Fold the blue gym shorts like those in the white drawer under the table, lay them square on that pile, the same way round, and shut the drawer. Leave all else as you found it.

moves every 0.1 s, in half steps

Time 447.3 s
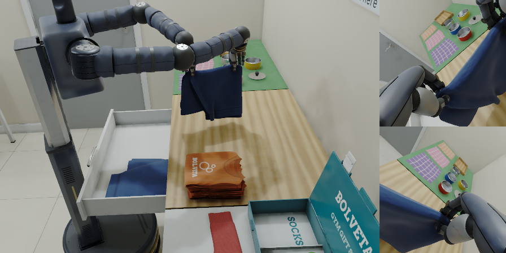C533 R541658607507600503491498600004t517540623i522560625m503559625r487555623l472556609e483611531 L492657596500600502491502400003t517457622i519438626m504440625r487445622l472444609e439595630

hold
hold
hold
hold
hold
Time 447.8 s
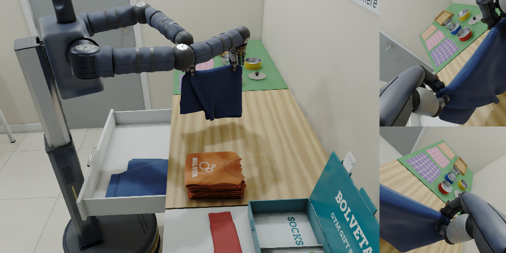C533 R541658607507600503491498600004t517540623i522560625m503559625r487555623l472556609e483611531 L492657596500600502491502400003t517457622i519438626m504440625r487445622l472444609e439595630

hold
hold
hold
hold
hold
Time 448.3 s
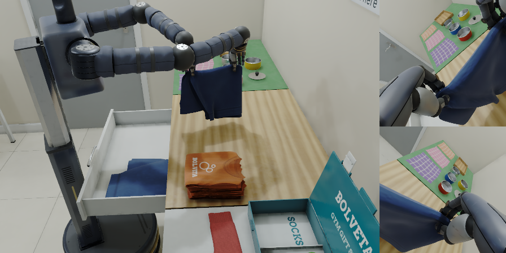C533 R541658607507600503491498600004t517540623i522560625m503559625r487555623l472556609e483611531 L492657596500600502491502400003t517457622i519438626m504440625r487445622l472444609e439595630

hold
hold
hold
hold
hold
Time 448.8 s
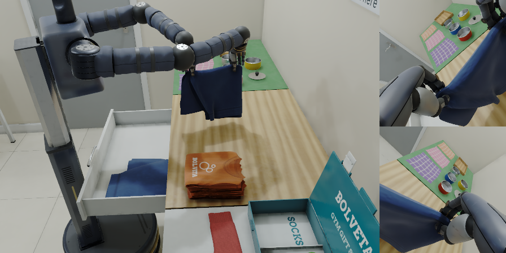C533 R541658607507600503491498600004t517540623i522560625m503559625r487555623l472556609e483611531 L492657596500600502491502400003t517457622i519438626m504440625r487445622l472444609e439595630

R496498498500502500500 L494498504500502500500
R494498495500506500500 L490498506500506500500e496504521
R491498491500508500500 L486498509500508500500e499514524
R489498490500510500500 L484500510500510500500e497514528
R487498491500512500500 L483500511500512500500
